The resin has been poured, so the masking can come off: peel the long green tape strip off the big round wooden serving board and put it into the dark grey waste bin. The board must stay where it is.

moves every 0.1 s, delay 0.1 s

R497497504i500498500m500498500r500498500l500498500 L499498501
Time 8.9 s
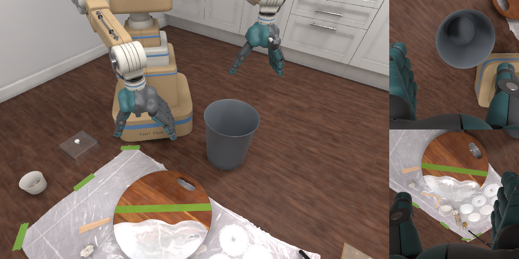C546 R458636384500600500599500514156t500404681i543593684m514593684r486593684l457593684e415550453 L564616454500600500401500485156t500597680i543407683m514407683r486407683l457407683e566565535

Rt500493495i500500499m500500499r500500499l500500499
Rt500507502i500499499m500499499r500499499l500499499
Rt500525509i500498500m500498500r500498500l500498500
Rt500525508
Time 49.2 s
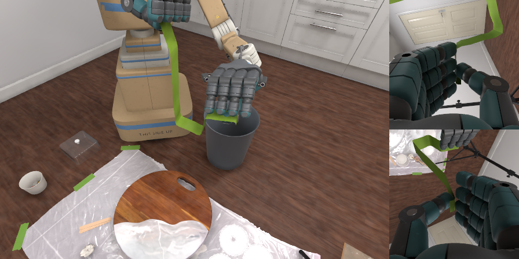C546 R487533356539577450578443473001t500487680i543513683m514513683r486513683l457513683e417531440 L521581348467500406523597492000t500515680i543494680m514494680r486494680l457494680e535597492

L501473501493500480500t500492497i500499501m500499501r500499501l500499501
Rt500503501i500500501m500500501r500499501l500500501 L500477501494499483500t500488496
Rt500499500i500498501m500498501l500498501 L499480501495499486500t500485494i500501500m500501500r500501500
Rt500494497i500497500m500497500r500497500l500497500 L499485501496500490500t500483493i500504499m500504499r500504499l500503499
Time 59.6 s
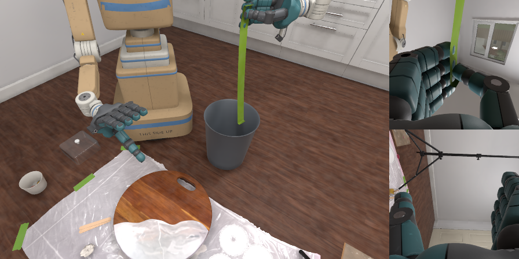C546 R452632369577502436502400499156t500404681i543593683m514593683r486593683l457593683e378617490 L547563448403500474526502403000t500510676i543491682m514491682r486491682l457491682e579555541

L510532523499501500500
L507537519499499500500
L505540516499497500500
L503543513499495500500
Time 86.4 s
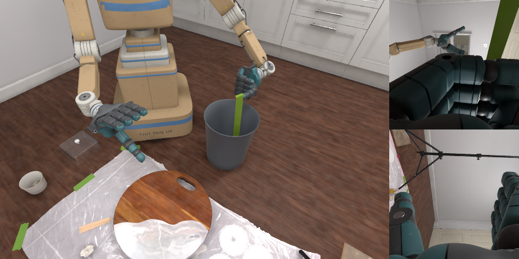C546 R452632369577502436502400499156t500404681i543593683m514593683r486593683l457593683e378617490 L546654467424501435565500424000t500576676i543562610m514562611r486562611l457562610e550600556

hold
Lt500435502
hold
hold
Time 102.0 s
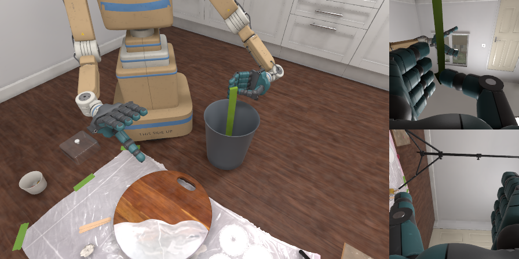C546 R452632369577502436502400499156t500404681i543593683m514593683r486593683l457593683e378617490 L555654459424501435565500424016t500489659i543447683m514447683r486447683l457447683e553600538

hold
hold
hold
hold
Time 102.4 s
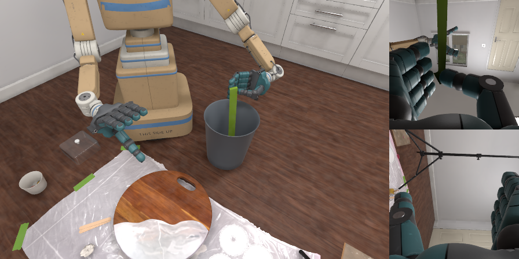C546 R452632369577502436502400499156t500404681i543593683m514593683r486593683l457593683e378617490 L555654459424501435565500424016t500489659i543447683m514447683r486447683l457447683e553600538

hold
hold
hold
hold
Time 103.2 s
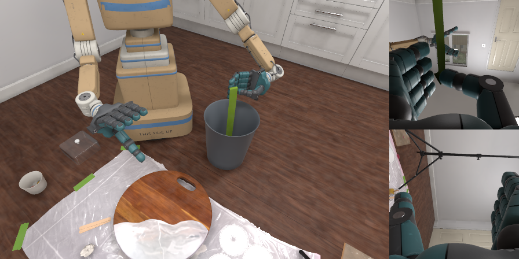C546 R452632369577502436502400499156t500404681i543593683m514593683r486593683l457593683e378617490 L555654459424501435565500424016t500489659i543447683m514447683r486447683l457447683e553600538

hold
hold
hold
hold
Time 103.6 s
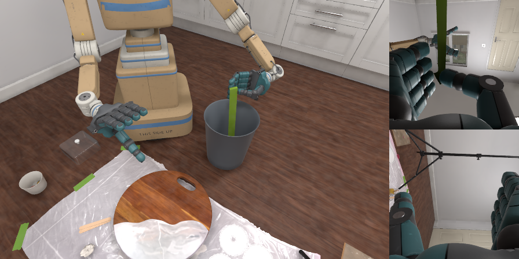C546 R452632369577502436502400499156t500404681i543593683m514593683r486593683l457593683e378617490 L555654459424501435565500424016t500489659i543447683m514447683r486447683l457447683e553600538

hold
hold
hold
hold
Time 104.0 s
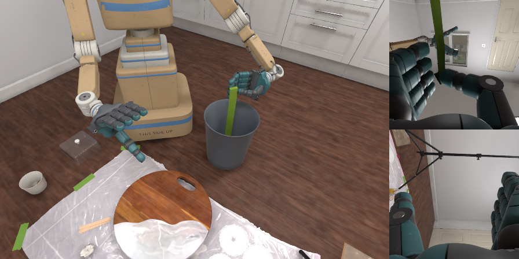C546 R452632369577502436502400499156t500404681i543593683m514593683r486593683l457593683e378617490 L555654459424501435565500424016t500489659i543447683m514447683r486447683l457447683e553600538

hold
hold
hold
hold
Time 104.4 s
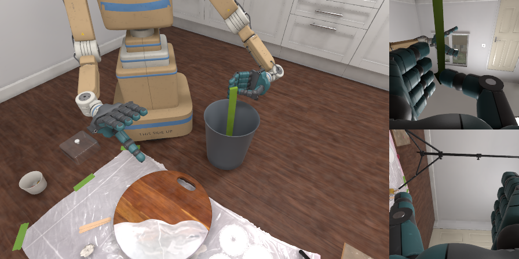C546 R452632369577502436502400499156t500404681i543593683m514593683r486593683l457593683e378617490 L555654459424501435565500424016t500489659i543447683m514447683r486447683l457447683e553600538

hold
hold
hold
hold
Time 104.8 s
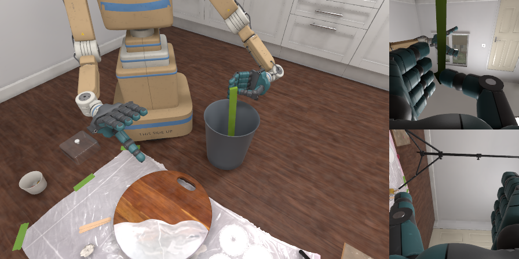C546 R452632369577502436502400499156t500404681i543593683m514593683r486593683l457593683e378617490 L555654459424501435565500424016t500489659i543447683m514447683r486447683l457447683e553600538

Li500512500m500512500r500512500l500512500
Li500507502m500507502r500507502l500507502
Li500514498m500514498r500514498l500514498
Li500514498m500514498r500514498l500514498
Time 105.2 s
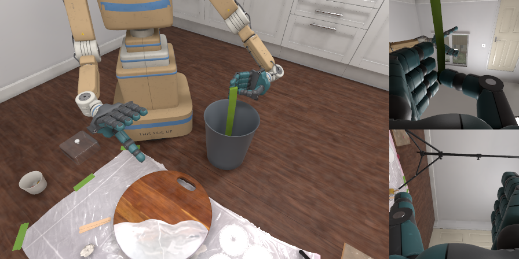C546 R452632369577502436502400499156t500404681i543593683m514593683r486593683l457593683e378617490 L555654459424501435565500424008t500489659i543455684m514455684r486455684l457455684e553600538

Li500514498m500514498r500514498l500514498
Li500514497m500514497r500514497l500514497
Li500514496m500514496r500514496l500514496
Li500514496m500514496r500514496l500514496
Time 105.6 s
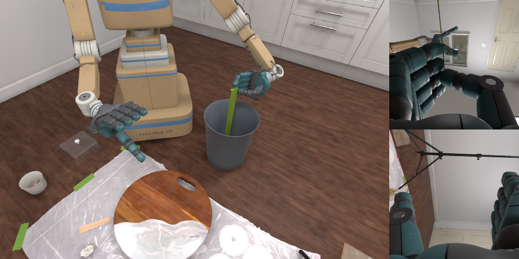C546 R452632369577502436502400499156t500404681i543593683m514593683r486593683l457593683e378617490 L555654459424501435565500424000t500489659i543474680m514474680r486474680l457474680e553600538

Li500513495m500513495r500513495l500513495
Li500513495m500513495r500513495l500513495
Li500513495m500513495r500513495l500513495
Li500513495m500513495r500513495l500513495
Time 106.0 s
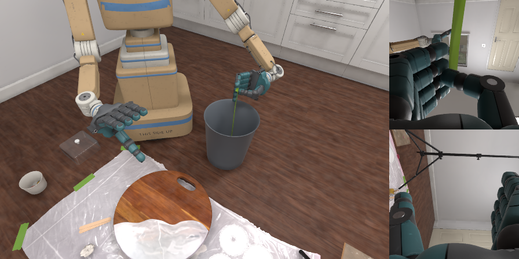C546 R452632369577502436502400499156t500404681i543593683m514593683r486593683l457593683e378617490 L555654459424501435565500424000t500492659i543481679m514481679r486481679l457481679e553600538

Li500513495m500513495r500513495l500513495
Li500513495m500513495r500513495
Ll500513494
Li500513494m500513494r500513494
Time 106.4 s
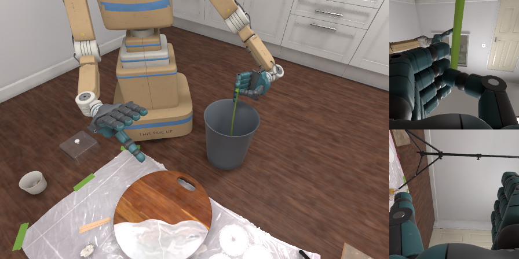C546 R452632369577502436502400499156t500404681i543593683m514593683r486593683l457593683e378617490 L555654459424501435565500424000t500494660i543483679m514483679r486483679l457483679e553600538

Ll500513494
hold
Li500513494m500513494r500513494
Ll500513494
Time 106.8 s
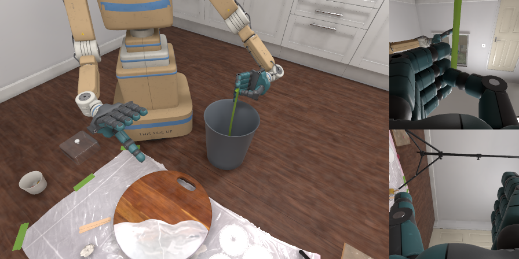C546 R452632369577502436502400499156t500404681i543593683m514593683r486593683l457593683e378617490 L555654459424501435565500424000t500495661i543483679m514483679r486483679l457484679e553600538

Li500507500m500507500r500507500l500507500
Li500513494m500513494r500513494l500513494
Li500513494m500513494r500513494l500513494
Li500513494m500513494r500513494l500513494
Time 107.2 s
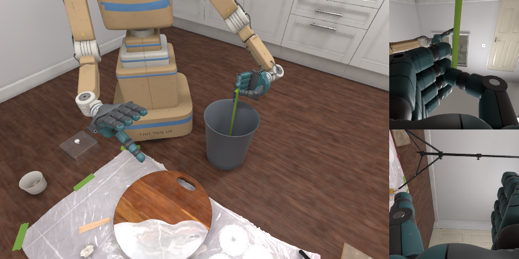C546 R452632369577502436502400499156t500404681i543593683m514593683r486593683l457593683e378617490 L555654459424501435565500424000t500496662i543485679m514485679r486485679l457485679e553600538

Li500513494m500513494r500513494l500513494
hold
Li500513494m500513494r500513494l500513494
hold
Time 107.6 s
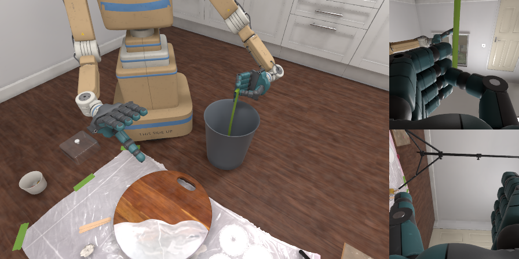C546 R452632369577502436502400499156t500404681i543593683m514593683r486593683l457593683e378617490 L555654459424501435565500424000t500497662i543486679m514486679r486486679l457486679e553600538

hold
Li500513494m500513494r500513494l500513494
hold
hold
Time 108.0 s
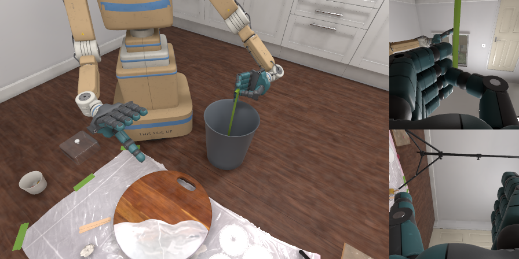C546 R452632369577502436502400499156t500404681i543593683m514593683r486593683l457593683e378617490 L555654459424501435565500424000t500498663i543486679m514486679r486486679l457487679e553600538

Li500513494m500513494r500513494l500513494
hold
Li500506501m500506501r500506501l500506501
hold
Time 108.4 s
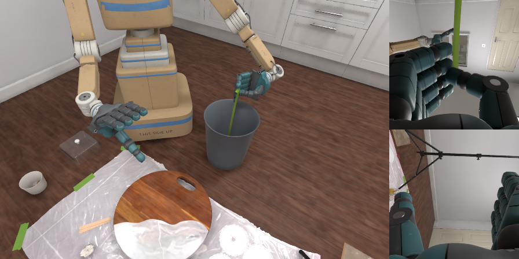C546 R452632369577502436502400499156t500404681i543593683m514593683r486593683l457593683e378617490 L555654459424501435565500424000t500498663i543487679m514487679r486487679l457487679e553600538

Li500506501m500506501r500506501l500506501
Li500507499m500507499r500507499l500507499
hold
Li500507498m500507498r500507498l500507498
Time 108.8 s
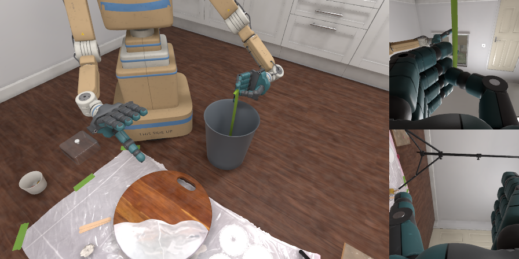C546 R452632369577502436502400499156t500404681i543593683m514593683r486593683l457593683e378617490 L555654459424501435565500424000t500497664i543487683m514487683r486487683l457487683e553600538

hold
hold
hold
hold
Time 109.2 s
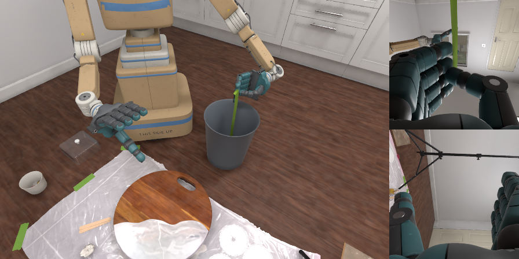C546 R452632369577502436502400499156t500404681i543593683m514593683r486593683l457593683e378617490 L555654459424501435565500424000t500498664i543487683m514487683r486487683l457487683e553600538

hold
hold
hold
hold
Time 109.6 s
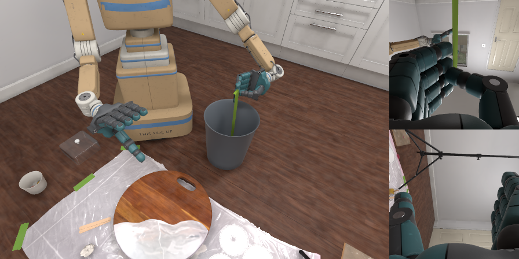C546 R452632369577502436502400499156t500404681i543593683m514593683r486593683l457593683e378617490 L555654459424501435565500424000t500498664i543487683m514487683r486487683l457487683e553600538

hold
hold
hold
hold
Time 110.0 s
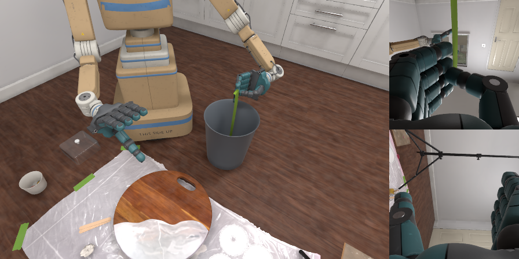C546 R452632369577502436502400499156t500404681i543593683m514593683r486593683l457593683e378617490 L555654459424501435565500424000t500498664i543487683m514487683r486487683l457487683e553600538

hold
Li500512495m500512495r500512495l500512495
hold
hold
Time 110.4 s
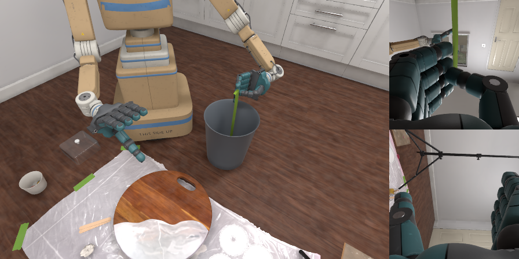C546 R452632369577502436502400499156t500404681i543593683m514593683r486593683l457593683e378617490 L555654459424501435565500424000t500498664i543488683m514488683r486488683l457488683e553600538

hold
hold
hold
hold
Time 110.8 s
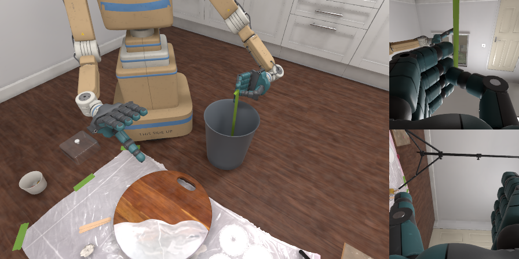C546 R452632369577502436502400499156t500404681i543593683m514593683r486593683l457593683e378617490 L555654459424501435565500424000t500498664i543488683m514488683r486488683l457488683e553600538

hold
hold
hold
hold
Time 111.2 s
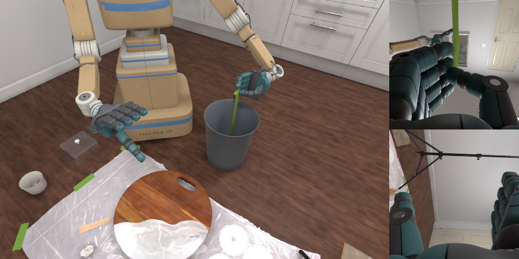C546 R452632369577502436502400499156t500404681i543593683m514593683r486593683l457593683e378617490 L555654459424501435565500424000t500498664i543488683m514488683r486488683l457488683e553600538

Lt500486490i500504498m500504498r500504498l500504498
Lt500497504i500494499m500494499r500494499l500494499
Lt500510509
Lt500521511i500494499m500494499r500494499l500494499
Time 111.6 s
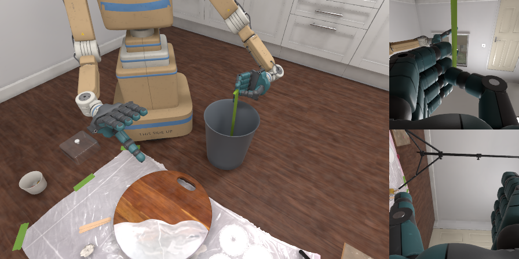C546 R452632369577502436502400499156t500404681i543593683m514593683r486593683l457593683e378617490 L555654459424501435565500424000t500497665i543484683m514484683r486484683l457484683e553600538

Lt500521511i500493500m500493500r500493500l500493500
Lt500522510i500492500m500492500r500492500l500492500
Lt500523508i500491501m500491501r500491501l500491501
Lt500521506i500490501m500490501r500490501l500490501
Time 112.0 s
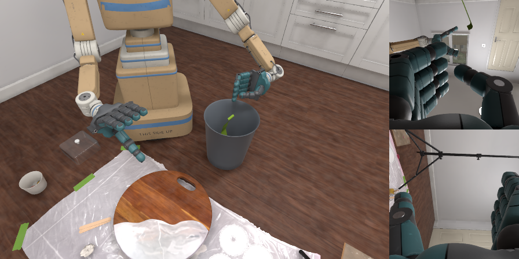C546 R452632369577502436502400499156t500404681i543593683m514593683r486593683l457593683e378617490 L555654459424501435565500424014t500516676i543476682m514476682r486476682l457476682e553600538

Lt500517503i500489501m500489501r500489501l500489501
Lt500510501i500490501m500490501r500490501l500490501
hold
hold
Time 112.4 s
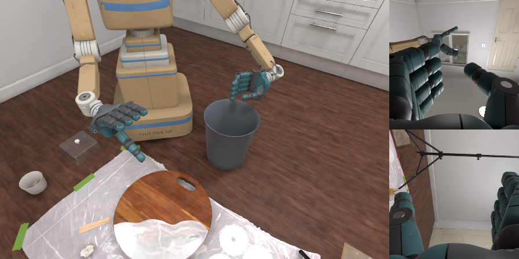C546 R452632369577502436502400499156t500404681i543593683m514593683r486593683l457593683e378617490 L555654459424501435565500424043t500533680i543464684m514464684r486464684l457464684e553600538

hold
Lt500504502i500497501m500497501r500497501l500497501
Lt500516505i500484503m500484503r500484503l500484503
Lt500540506i500464504m500464504r500464504l500464504
Lt500550502i500458501m500458501r500458501l500458501
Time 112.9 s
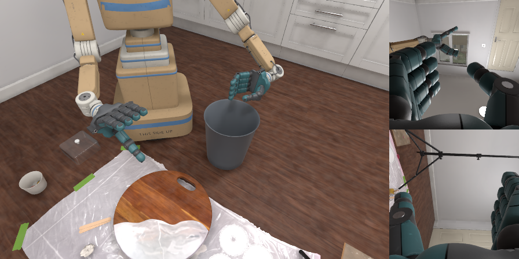C546 R452632369577502436502400499156t500404681i543593683m514593683r486593683l457593683e378617490 L555654459424501435565500424063t500542683i543453686m514453686r486453686l457453686e553600538

Lt500545496i500461496m500461496r500461496l500461496
hold
Lt500519494
hold
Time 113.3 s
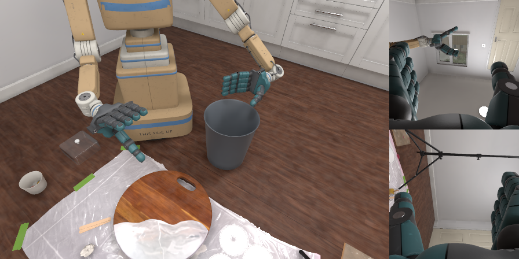C546 R452632369577502436502400499156t500404681i543593683m514593683r486593683l457593683e378617490 L555654459424501435565500424152t500588683i543410684m514410684r486410684l457410684e553600538

Lt500506498
L499495500i500499500m500499500r500499500l500499500
L499491500
L500485501
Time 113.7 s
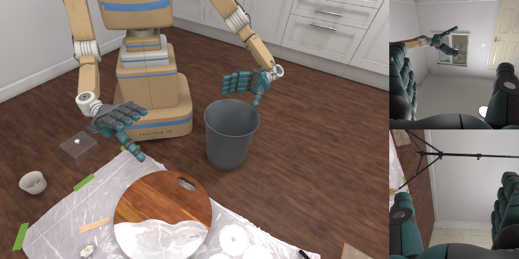C546 R452632369577502436502400499156t500404681i543593683m514593683r486593683l457593683e378617490 L555653458424501435565500424156t500596681i543407684m514407684r486407684l457407684e553600538

L500477502
L500469503
L501463503
L504459505
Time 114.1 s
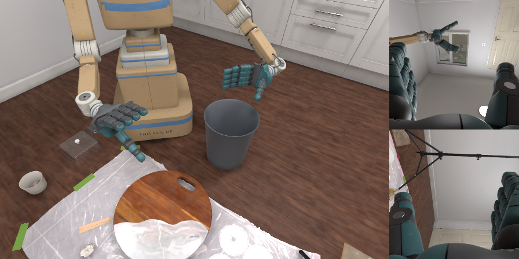C546 R452632369577502436502400499156t500404681i543593683m514593683r486593683l457593683e378617490 L555641459424501435565500424156t500597680i543407684m514407684r486407684l457407684e557594552

L508457509
L513456513
L518458516
L521462519
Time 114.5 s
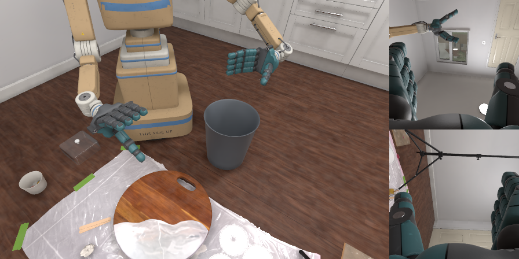C546 R452632369577502436502400499156t500404681i543593683m514593683r486593683l457593683e378617490 L561623464424502435565500424156t500597680i543407684m514407684r486407684l457407684e566580563

L522467520499500501500
L519474517
L514482513
L508489508
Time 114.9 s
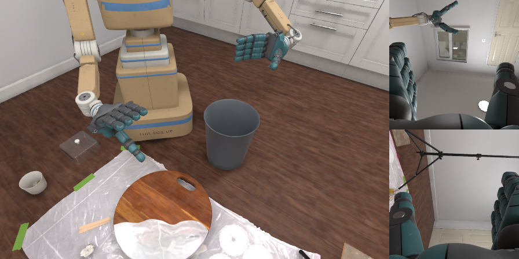C546 R452632369577502436502400499156t500404681i543593683m514593683r486593683l457593683e378617490 L568613470424502435565500424156t500597680i543407684m514407684r486407684l457407684e570570566

L503494504
hold
hold
hold
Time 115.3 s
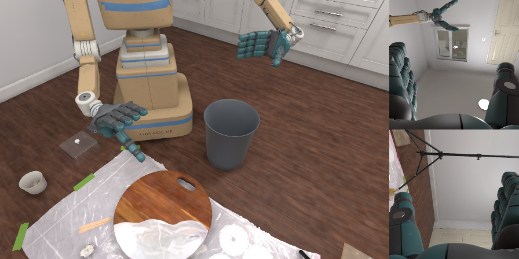C546 R452632369577502436502400499156t500404681i543593683m514593683r486593683l457593683e378617490 L570611472424501435565500424156t500597680i543407684m514407684r486407684l457407684e571568567

hold
hold
hold
hold
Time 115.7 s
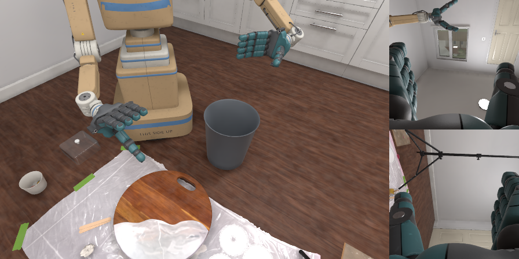C546 R452632369577502436502400499156t500404681i543593683m514593683r486593683l457593683e378617490 L570611472424501435565500424156t500597680i543407684m514407684r486407684l457407684e571568567

hold
hold
hold
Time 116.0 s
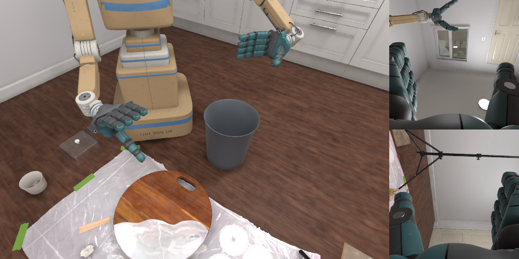C546 R452632369577502436502400499156t500404681i543593683m514593683r486593683l457593683e378617490 L570611472424501435565500424156t500597680i543407684m514407684r486407684l457407684e571568567

hold
hold
R499498500
done
